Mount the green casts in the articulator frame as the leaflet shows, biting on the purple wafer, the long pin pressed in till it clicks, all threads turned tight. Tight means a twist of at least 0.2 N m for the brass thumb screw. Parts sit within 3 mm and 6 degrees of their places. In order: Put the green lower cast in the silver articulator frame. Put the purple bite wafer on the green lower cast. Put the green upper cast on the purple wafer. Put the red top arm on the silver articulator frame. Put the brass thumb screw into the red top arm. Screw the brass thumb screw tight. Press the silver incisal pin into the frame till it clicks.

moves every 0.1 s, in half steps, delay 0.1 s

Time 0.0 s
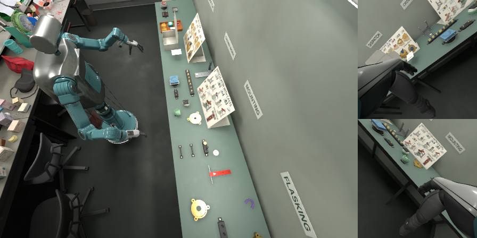C563 R417754342500600500596500529096t515488623i521606624m504606625e333738347 L391740548500600500404500471096t515512623i521394624m504394625e310731562

hold
R500504500 L500504500
R500514500e496508493 L500514500e501516499
R500528500e495520489 L500528500e504532499
R500540500e496532490 L501540499e506544500
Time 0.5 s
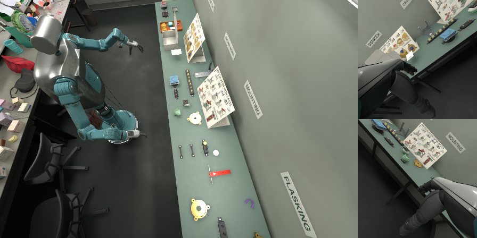C563 R417758342500600500596500529096t515488623i521606624m504606625e332740346 L391745548500600500404500471096t515512623i521394624m504394625e310734562

R501546501e496538493 L503548500e503548500
R501554501e494540494 L500554500e500552500
R500552500e496540496 L500552500e501550501
R500546500e499540496 L500546500e504548502
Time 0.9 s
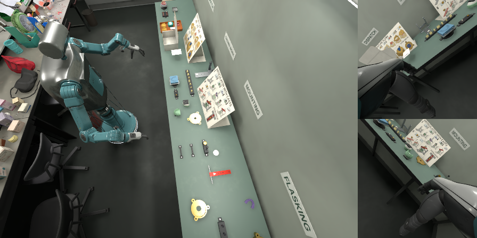C563 R417768342500600500596500529096t515488623i521606624m504606625e331748344 L391755548500600500404500471096t515512623i521394624m504394625e310745562

R500542500e500538497 L501542501e506546503
R500542500499500501500e500538497 L500542500499500501500e506544503
R500542500e500538497 L500542500e506544503
R500542500e500538497 L500542500e506546503
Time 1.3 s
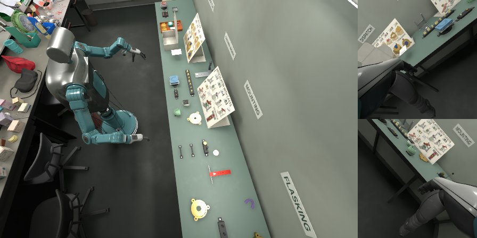C563 R417777342499600499596501529096t515488623i521606624m504606625e331757344 L391764548499600500404499471096t515512623i521394624m504394625e311755563

R500540500e500538497 L500540500e506546503
R500540500e499538499 L500540500e504546504
R499540499e497538497 L500540500e504544504
R500538500e497538497 L499540501e507544504
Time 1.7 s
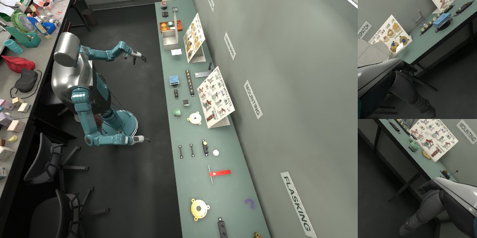C563 R417786342499600499596501529096t515488623i521606624m504606625e330765343 L391773548500600500404499471096t515512623i521394624m504394625e312765563

R500538500e499538499 L499538501e507546504
R500536500501500499500e499536496 L500534500e510544504
R500526500e500532494 L500524500501500499500e514538506
R500512500e500516494 L499512499e510522504
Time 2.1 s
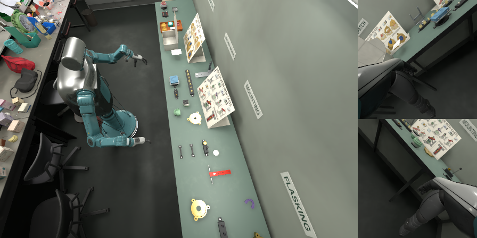C563 R417793342500600500596500529096t515488623i521606624m504606625e330772343 L391780548500600500404500471096t515512623i521394624m504394625e314774564

hold
hold
L500502500
hold
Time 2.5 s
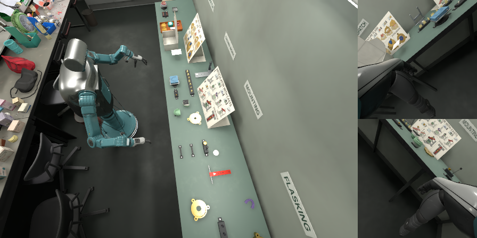C563 R417793342500600500596500529096t515488623i521606624m504606625e330773342 L391780548500600500404500471096t515512623i521394624m504394625e314775565

hold
R500500508500498500500 L502500490
R497498523500494500500 L502500476500498500500
R496490542500488500500 L505498453500496500500
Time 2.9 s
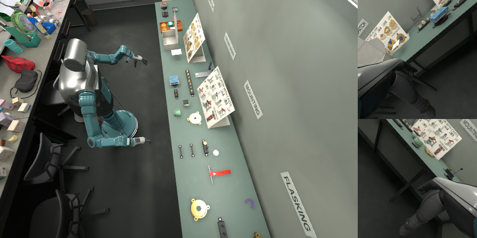C563 R417793345500600500595500532096t515488623i521606624m504606625e330773342 L391780544500600500405500470096t515512623i521394624m504394625e316776564

R495476561500484500500 L508496431500494500500
R497458572500480500500 L510490413500494500500
R496440576500476500500 L512482400500494500500e571490462
R494426572501474501500 L515474391499494501500e583436506
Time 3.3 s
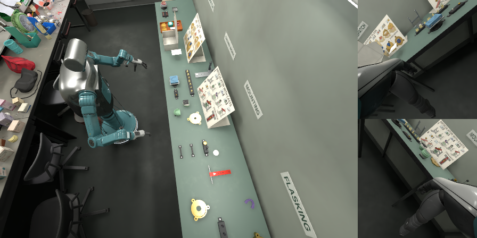C563 R416785359500600499590500544096t515488623i521606624m504606625e334771341 L393777528500600500406500467096t515512623i521394624m504394625e327776556

R494420566501474501500 L513470393499492501500e591386534
R496416562501474501500 L511472398499490501500e594370523
R496414562501474501500 L509472400499492501500e594378491
R496414562503472500500 L510476404499492501500e583398465
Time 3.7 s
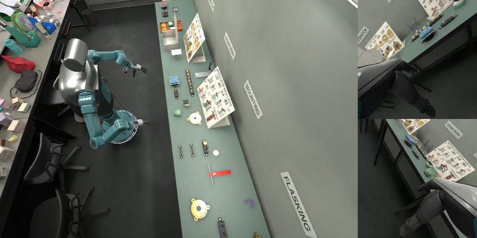C563 R415767373500600499580501560096t515488623i521606624m504606625e345761336 L395771505500600501408500461096t515512623i521394624m504394625e348751558

R497416564501472499500 L510482410497492500500e568420449
R496426565501476499500 L509490425e549446450
R496442568503478500500 L507494446499498501500e531468460
R496462559503482500500 L503498469499498501500e516484476
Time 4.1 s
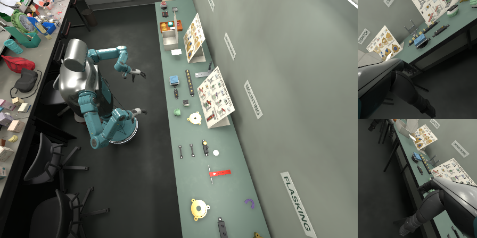C563 R414751387500600499567501574096t515488623i521606624m504606625e354744332 L397769489500600501410500457096t515512623i521394624m504394625e359739547

R496480545503488500500
R499494528503494500500
hold
R500500503
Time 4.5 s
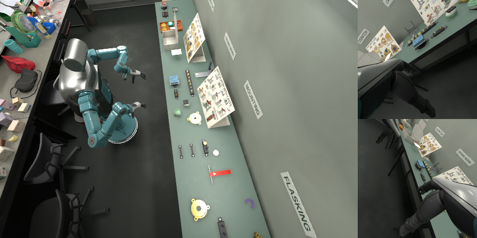C563 R414749393500600500563500578096t515488623i521606624m504606625e356736330 L397769488500600500410500457096t515512623i521394624m504394625e360738546

hold
hold
B503499498
B510497494
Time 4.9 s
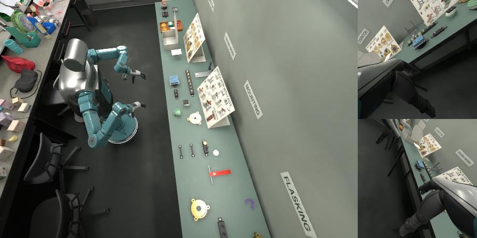C563 R414749393500600500563500578096t515488623i521606624m504606625e356737330 L397769488500600500410500457096t515512623i521394624m504394625e360738546

B520494489
B530490483
B538487477
B545484473
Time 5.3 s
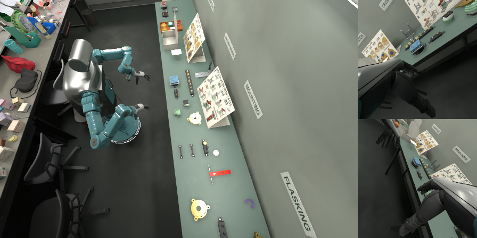C563 R426749385500600500568500574096t515488623i521606624m504606625e363737327 L415769480500600500407500463096t515512623i521394624m504394625e378738542

B552482469
B557480466
B560479464
B562478463
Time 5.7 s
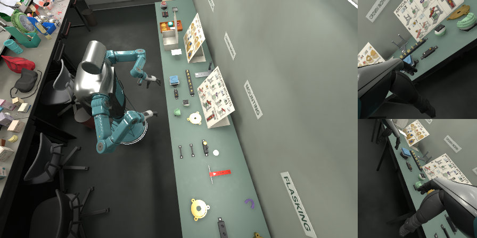C563 R443749371500600500574500567096t515488623i521606624m504606625e376737318 L441769467500600500404500471096t515512623i521394624m504394625e413738530

B562478463
B560479464
B557480466
B553481468
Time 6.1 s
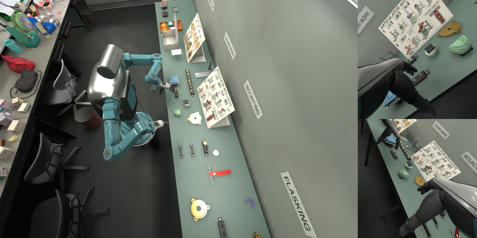C563 R462749352500600500581500558096t515488623i521606624m504606625e389737307 L471769447499600500402499482096t515512623i521394624m504394625e450738514

B548483471
B541486475
B533489480
B524492486
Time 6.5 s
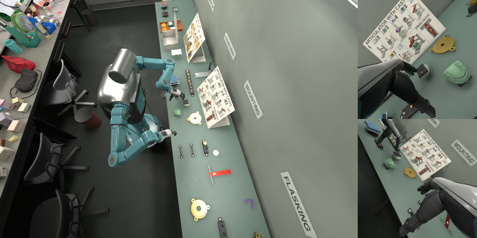C563 R474749336500600500586500551096t515488623i521606624m504606625e398737298 L491769431499600500400499490096t515512623i521394624m504394625e474738500

B514495492
B505499497
hold
hold
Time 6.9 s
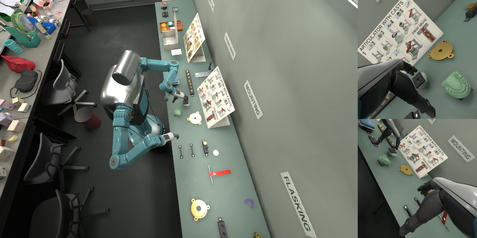C563 R475749334500600500586500550096t515488623i521606624m504606625e399737296 L493769429500600500400500491096t515512623i521394624m504394625e479738497

hold
hold
hold
hold
hold
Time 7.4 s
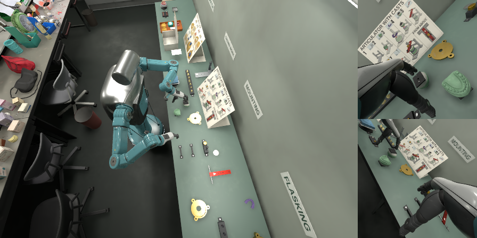C563 R475749335500600500586500550096t515488623i521606624m504606625e399737296 L493769429500600500400500491096t515512623i521394624m504394625e479738497

hold
hold
L497500489t500495501i500505501m500506500
L492498477500498500500t500489501i500511501m500511500e505488476
L491496470t500492501i500507501m500511500e506474469
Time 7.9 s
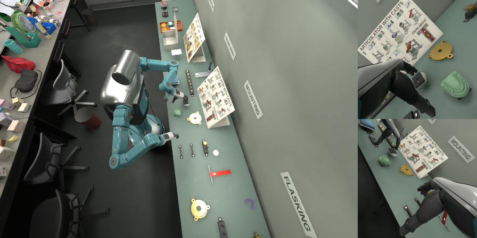C563 R475749334500600500586500550096t515488623i521606624m504606625e399737296 L492769426500600500400500491088t515505624i521402626m504401625e479737494

L491496467500498500500t500494500i500505500m500505500e506466469
L489496466500496500500t500497500i500502500e505464468
L489496466t500487501i500509501m500503500e504464466
L491496464500498500500t500498500i500501500m500501500e502466465
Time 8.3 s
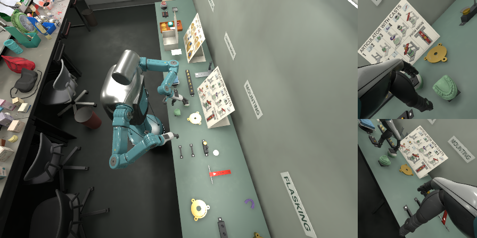C563 R475749334500600500586500550096t515488623i521606624m504606625e399737296 L490768419500600500401500489079t515499625i521406626m504405625e480730487

L491498467500496500500t500501500m500501500e501466466
L491504467i500497499e499468467
L491510470499498499500e498472472
L492516477499498499500e498484477
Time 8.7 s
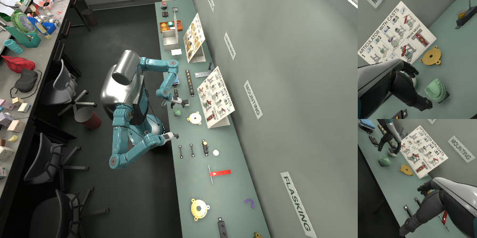C563 R475749334500600500586500550096t515488623i521606624m504606625e399737296 L488769413500600500401500487079t515500625i521406625m504406625e480723480

L495520486500498500500e497492486
hold
L501504499
L500502500
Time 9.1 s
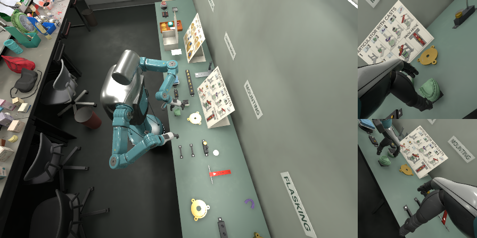C563 R475749334500600500586500550096t515488623i521606624m504606625e399737296 L487771411500600500401500486079t515500625i521406625m504406625e480722478

hold
hold
hold
L500514500e500492500
L500528497500498500500e500488497
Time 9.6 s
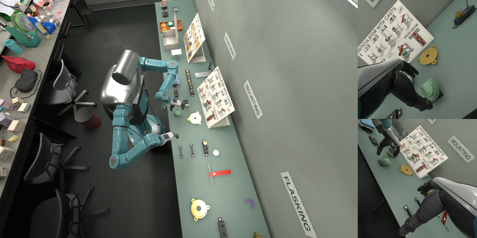C563 R475749334500600500586500550096t515488623i521606624m504606625e399737296 L487773411500600500401500486079t515500625i521406625m504406625e480722478

L500538497e500502494
L499542499499498501500e500518497
L499542499499498501500e499522496
L500534497t500498500i500504500m500503500
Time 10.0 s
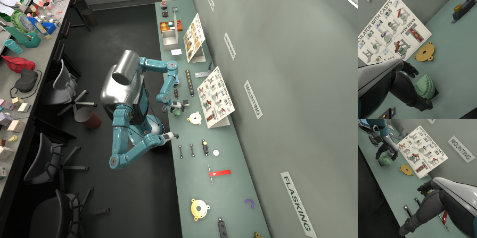C563 R475749335500600500586500550096t515488623i521606624m504606625e399737296 L487781410499600500401499484079t515500625i521406625m504406625e479724477

L499520499t500496500i500506500m500505500
L500508500i500506500m500505500
Lt500496500i500506500m500505500
Lt500496500i500506500m500505500
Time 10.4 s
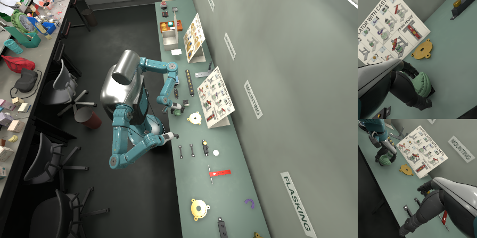C563 R475749334500600500586500550096t515488623i521606624m504606625e399737296 L487784410500600500401500484068t515496625i521414625m504412625e479725476

L500500500t500496500i500506500m500505500
Lt500496500i500506500m500505500
Lt500496500i500505500m500505500
Lt500496500i500505500m500505500
